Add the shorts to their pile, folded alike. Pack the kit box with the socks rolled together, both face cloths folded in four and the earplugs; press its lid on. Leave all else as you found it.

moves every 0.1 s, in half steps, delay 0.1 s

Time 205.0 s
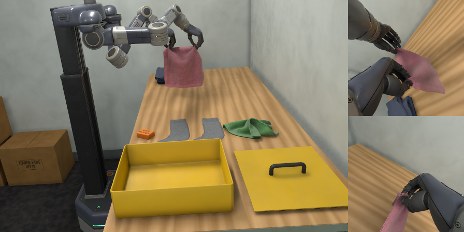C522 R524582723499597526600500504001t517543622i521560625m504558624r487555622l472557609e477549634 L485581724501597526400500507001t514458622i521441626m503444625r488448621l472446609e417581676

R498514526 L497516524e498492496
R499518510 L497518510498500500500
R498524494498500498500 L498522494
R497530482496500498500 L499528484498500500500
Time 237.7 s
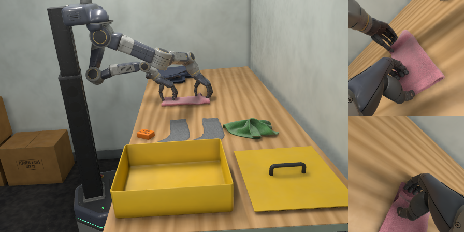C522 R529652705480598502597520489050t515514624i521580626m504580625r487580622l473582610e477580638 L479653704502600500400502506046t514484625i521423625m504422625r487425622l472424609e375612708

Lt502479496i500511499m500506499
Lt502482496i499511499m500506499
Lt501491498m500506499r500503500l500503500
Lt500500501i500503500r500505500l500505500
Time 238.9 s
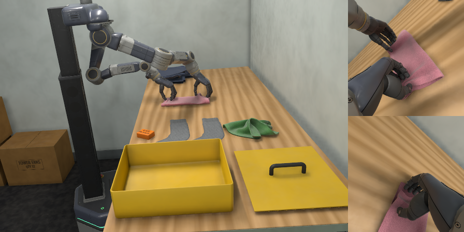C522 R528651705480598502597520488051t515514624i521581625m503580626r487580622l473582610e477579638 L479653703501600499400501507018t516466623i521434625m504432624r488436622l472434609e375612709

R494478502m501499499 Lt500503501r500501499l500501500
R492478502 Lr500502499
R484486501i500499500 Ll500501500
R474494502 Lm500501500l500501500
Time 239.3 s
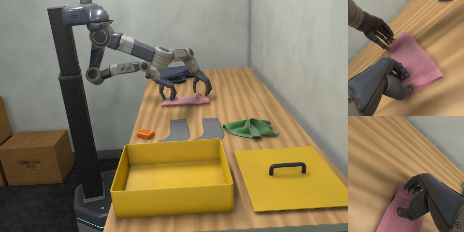C522 R527646706480598502597520488050t515514624i521580625m504580625r487580622l473582610e477578637 L478653703501600499400501507021t515470624i521434625m504432625r488437621l472436609e375612709

R468498502 Lr500501500
R470500502e500500492
R482506501
R496510500
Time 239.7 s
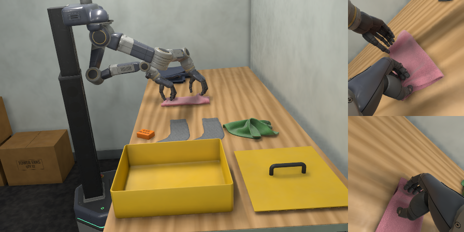C522 R521646706480598502597520489050t515514624i521579625m504580625r487580622l473582610e477579634 L478653703501600499400501507021t515470624i521434625m504433625r488438621l472436609e375612709

R500512500
R502512500
R504510502
R506508502
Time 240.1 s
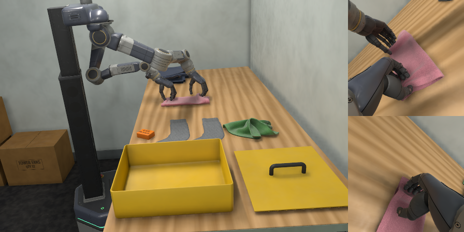C522 R522649705480598502597520488050t515514624i521579625m504580625r487580622l473582610e477579635 L478653703501600499400501507021t515470624i521434625m504433625r488438621l472436609e375612709

R506508502
R506508500
R506508500
R508506500
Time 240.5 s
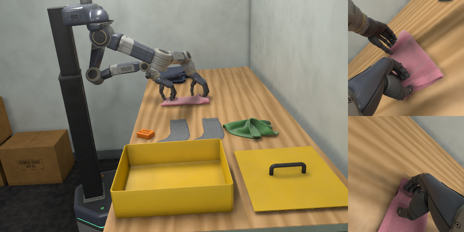C522 R524651705480598502597521489050t515514624i521579625m504579625r487580622l473582610e476580636 L478653703501600499400501507021t515470624i521434625m504433625r488438621l472436609e375612709

R508504500
R510502499 Lr500501500
R510502499i500503501m500502501
R510502499m500503501
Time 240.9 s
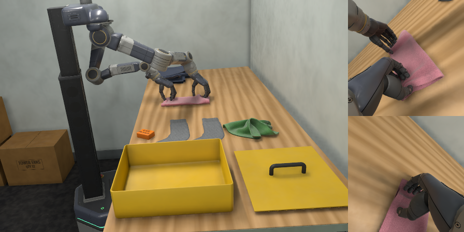C522 R526652705480598502597520488048t515514624i521577625m504577625r487580622l473582610e476580637 L478653703501600499400501507021t515470624i521434625m504433625r488438622l472436609e375612709

R512500499m500504501
R512500499i501505500
Ri501506500m500505501
Ri501506500
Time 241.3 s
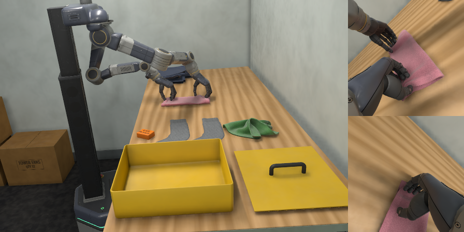C522 R528652705480598502597520488048t515514624i521577625m504578625r487580622l473582610e477580638 L478653703501600499400501507022t515470624i521433625m504433625r488439622l472436609e375612709

Ri500506500
hold
R500498500i500502500m500505501 L498496502
R500478500500500498500 L498476502t500503500i500498500m500499500r500496500l500497500
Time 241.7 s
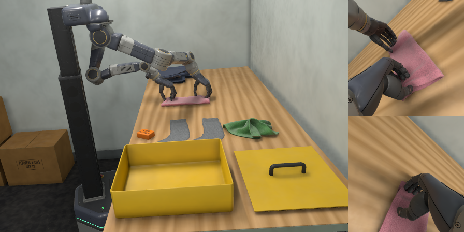C522 R528652705480598502597520488051t515514624i521582625m504578625r487580622l473582610e477580638 L478653703501600499400501507022t515470624i521434625m504433625r488439622l472436609e375612709

R498456498500498494500i500499500 L498454502500502502500t500504500r500494500l500494500
R496446498499496490500i500497500m500499500e509476481 L498444502500504500500t500513500i500490500m500490500r500486500l500487500
R490446497499494490500m500497499e509474479 L500444506500506498500l500487500
R481450487499494488500i500498500m500497499 L507448522500508496500r500491500
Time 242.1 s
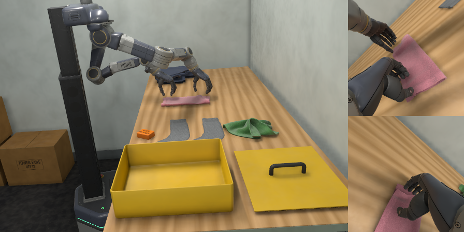C522 R528643705485599502598515490052t515514624i521581625m504582626r487580622l473582610e478577635 L478644704501600500400501509036t515478624i521427626m504427625r488428622l472426610e376611706

R472456474497492486500 L514454537500508496500
R466464464497492486500m500499500 L521462547500506494500
R464474462499494488500 L521470549500506494500
R475486477 L512484533
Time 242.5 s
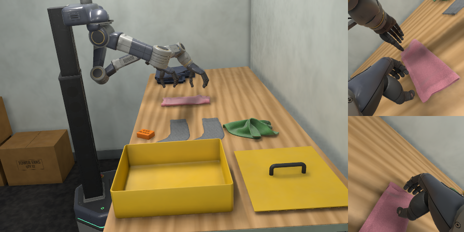C522 R523634699495600500600505496050t515514624i521580625m504580625r487580622l473582610e477574625 L483634712504600500401505514045t515483624i521423626m504423625r488423622l472421609e382610705

R490496495500498500500
hold
hold
R498498500
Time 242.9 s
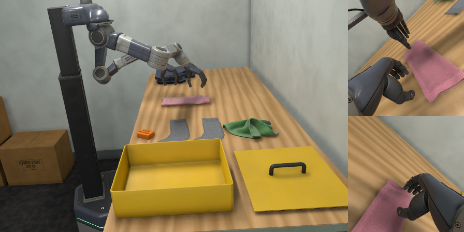C522 R521633697496600500600504497050t515514624i521580625m504579625r487580622l473582610e475575621 L484633715505600499401505515045t515483624i521423626m504423625r488423622l472421609e386611705

hold
hold
L496502502
L496506506e499508514
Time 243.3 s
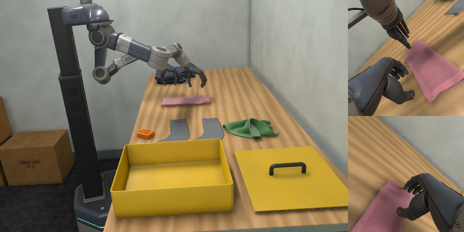C522 R521633696496600500600504497050t515514624i521580625m504579625r487580622l473582610e475575621 L484633715505600500401505515045t515483624i521423626m504423625r488423622l472421609e385611705

L494512508e495514524
L491518513500502500500e492516529
L489520515e490518537
L489522519e489522545
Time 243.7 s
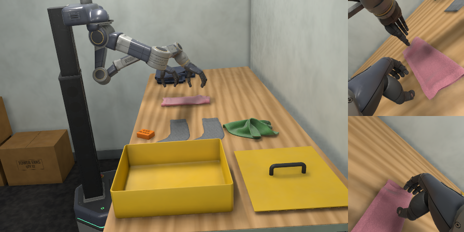C522 R521633696496600500600504497050t515514624i521580625m504579625r487580622l473582610e475575621 L483636716505600500401505516045t515483624i521423626m504423625r488423622l472421609e384613710

L489526525500502498500e487524555
L490526529e488524563
L492524535e490520571
L492522541500502498500e491518579
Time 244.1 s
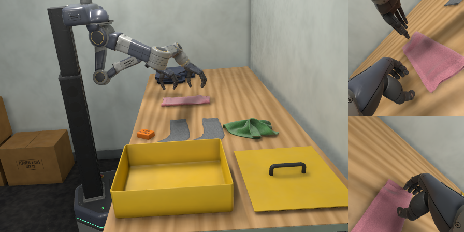C522 R521633696496600500600504497050t515514624i521580625m504579625r487580622l473582610e475575621 L481642722506600499402506517045t515483624i521423626m504423625r488423622l472421609e381618722

L494518542e493516585
L497512546500502498500e497510590
L501506550500502498500e500504596
L505498548500502496500e504498598
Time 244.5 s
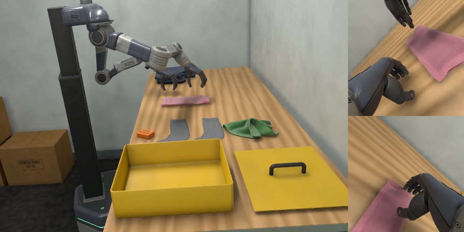C522 R521633697496600500600504497050t515514624i521580625m504579625r487580622l473582610e475575621 L481645732507600500402507519045t515483624i521423626m504423625r488423622l472421609e379622741

L509490548500502496500e510490602
L511484549500502496500e514482603
L514478541498504496500e520476601
L516472537498504496500e524470597
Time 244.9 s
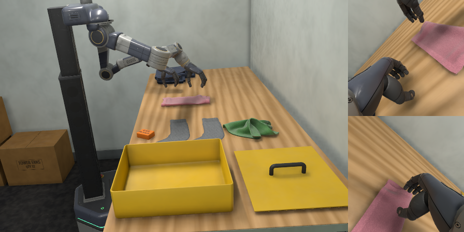C522 R521633697496600500600504497050t515514624i521580625m504579625r487580622l473582610e475575621 L483643742510599499403510521045t515483624i521423626m504423625r488422622l472421609e381620763

R498498500 L518466533500502496500e529464590
L520462529500502496500e531458582
L521458525498504496500e532454574
L521456519498504496500e534452566
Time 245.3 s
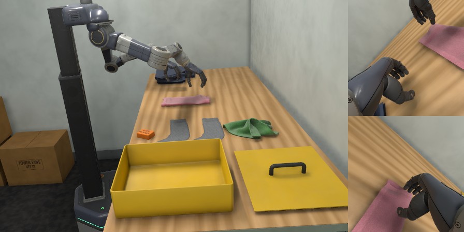C522 R521633697496600500600504497050t515514624i521580625m504579625r487580622l473582610e475575621 L488635749513599498404513523045t515483624i521423626m504423625r488422622l472421609e386612783

L521456513e535452558
L519456509500502496500e533454550
L516460505498504496500e529456542
L514462501e526460535
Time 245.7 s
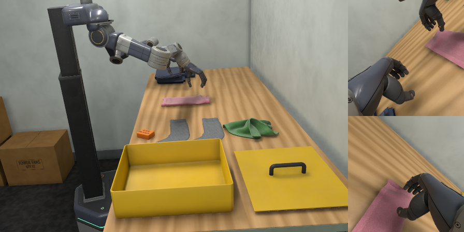C522 R521633697496600500600504497050t515514624i521580625m504579625r487580622l473582610e475575621 L493626752515599497404515525045t515483624i521423626m504423625r488422622l472421609e393601796

L512466501500502498500e524464527
L510474499500502498500e519472519
L506480498e515480513
L504486498e511486509
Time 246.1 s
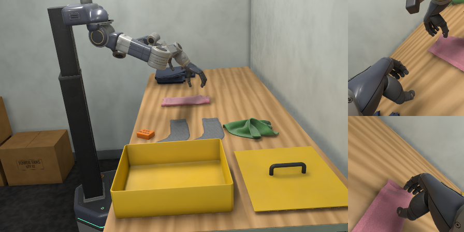C522 R521633697496600500600504497050t515514624i521580625m504579625r487580622l473582610e475575621 L496619752516599496405517527045t515483624i521423626m504423625r488422622l472421609e398594802

L500492498e504492506
L500496500500500498500
hold
hold
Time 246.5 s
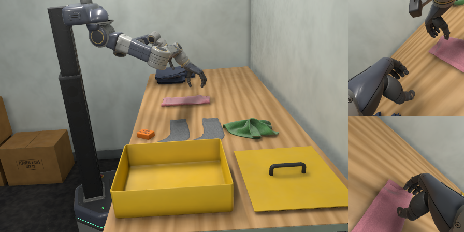C522 R521633697496600500600504497050t515514624i521580625m504579625r487580622l473582610e475574621 L497618752517598495405517527045t515483624i521423626m504423625r488422622l472421609e399592803

R476500499500500498500t500501500r501499500l500499500
R452500501500500494500e496504492
R440502499500502494500i500499500m500499500r500499500e496506492
R438504500500502494500m499500500e494512496
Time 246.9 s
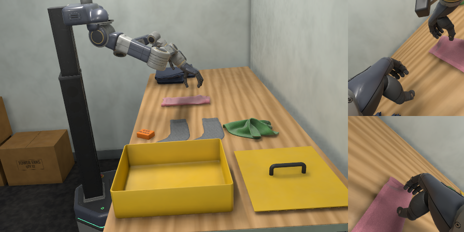C522 R514633697499600500600501497050t515515624i521580625m504579625r488579622l473581610e475575620 L497618752517598495405517527045t515483624i521423626m504423625r488423622l472421609e399592803

R438506500500500494500t500505500i500497500m500499500e492516498
R436508500500500494500t500501500i500499500r500499500l500499500e492518502
R436512500500502494500e492520506
R434516502500502494500m500499500e493522510
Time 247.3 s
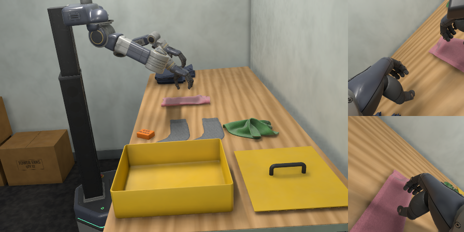C522 R501635697504600500600496496046t515517624i521578625m504578625r487579622l473581610e473578619 L497618752517598495405517527045t515483624i521423626m504423625r488422622l472421609e399592803

R436516502500500494500e493522512
R438516502500500494500i500499500e493522514
R440520501500500494500e491522517
R444524501e491522517
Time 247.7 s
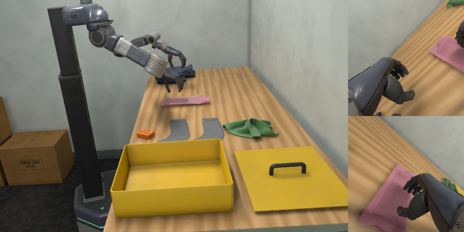C522 R488639697509600500599491495046t515516624i521578625m504578625r487578622l473580610e471583621 L497618752517598495405517527045t515483624i521423626m504423625r488422622l472421609e399592803

R448528501
R452532501
R458534500
R464534500
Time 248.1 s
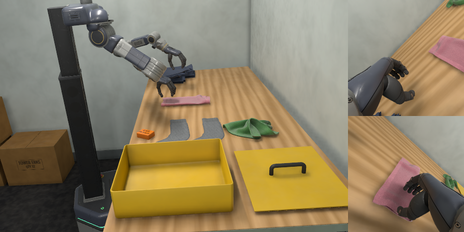C522 R477645698510600500599490495046t515516624i521577625m504578625r487578622l473580610e469589624 L497618752517598495405517527045t515483624i521423626m504423625r488422622l472421609e399592803

R478532499
R492528498e496506506
R500522498e498502506
R498516500e498502504
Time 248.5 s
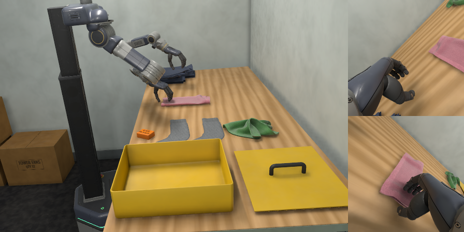C522 R473652698510600500599490495046t515516624i521577625m504578625r487578622l473580610e467592626 L497618752517598495405517527045t515483624i521423626m504423625r488422622l472421609e399592803

R498510500
R498506498
R498506498
Rr500497500l500498500
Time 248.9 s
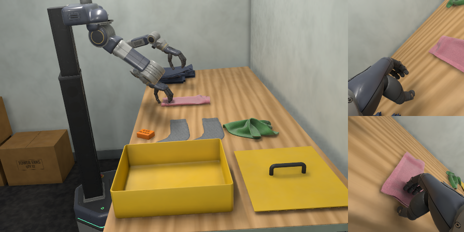C522 R473654698510600500599490495046t515516624i521577625m504578625r487578622l473580610e466592626 L496618752517598496405517527045t515483624i521423626m504423625r488422622l472421609e399592803

R500506498t500505500i500497500m500499500r500494500l500494500
R502506498498500498500t501511499i500494500m500497500
R504506498t501518497i500491499m500495499r500496500
Ri500492498m500495499r500497500l500497500
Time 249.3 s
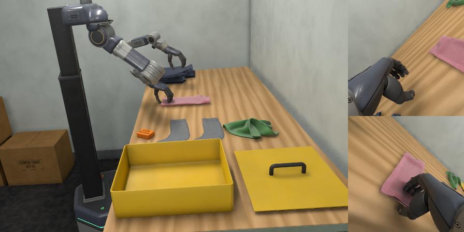C522 R473654698510599499599490495038t515522624i521574625m504576625r487573622l473575610e467592626 L496618752517598495405517527045t515483624i521423626m504423625r488422622l472421609e399592803

R502504498500500498500t501513497i499490498m500494499r500496500l500495500
Ri499491499m500495500r500496500l500495500
R500502498500500498500t500507499i500492499m500495500r500496500l500496500 L496498498
R500502498500500498500t500506499i500493499m500495500r500496500l500496500
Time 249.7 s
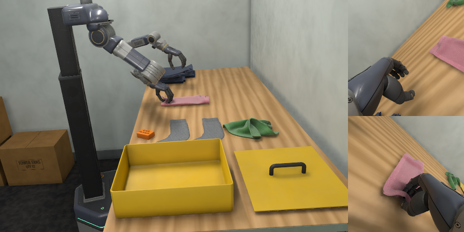C522 R475654698512599499599488495015t516537621i520566624m504569624r487568622l472570610e467592627 L497618752517598495405517527045t515483624i521423626m504423625r488422622l472421609e399592803

R500504498500500498500i500494499m500496500r500496500l500496500
R500504498500500498500t500502500m500496500r500496500l500496500
R500502498500500498500t500500501r500496500l500497500
R500502498500500498500t500502500m500497500l500497500
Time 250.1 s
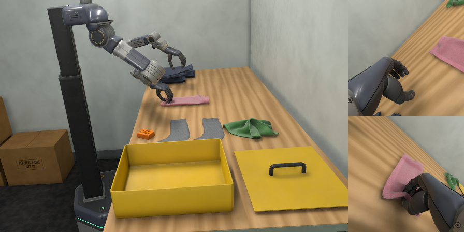C522 R475654698514599499599486495009t516539621i521562624m504565624r487563622l472565610e467592627 L496618752517598495405517527045t515483624i521423626m504423625r488422622l472421609e399592803

R500504498500500498500t500503499i500496499m500497500r500497500
R502504498500500498500t501506498i500495499m500497500l500498500
R502502498500500496500t501509497i500493498m500496499r500498500
R502502498500500496500
